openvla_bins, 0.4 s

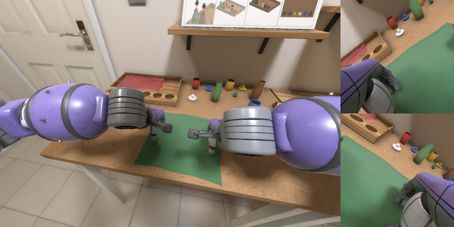R 135 103 403, 0 74 67, 25 -65 72, 45, tips 15 19 124, 21 79 125, 4 80 125, -12 76 121. L -45 71 438, 0 74 67, -24 65 -72, 44, tips 15 -19 124, 21 -77 125, 4 -79 125, -13 -75 122. Base. Head 8 42. Camera 361, 0 -74 -67

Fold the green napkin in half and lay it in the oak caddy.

128 128 128 128 128 128 68 128 131 128 128 125 128 128 125 128 128 123 128 128 128 128 128 128 128 109 128 131 128 128 128 129 128 131 128 128 127 128 128 128 128 128 128
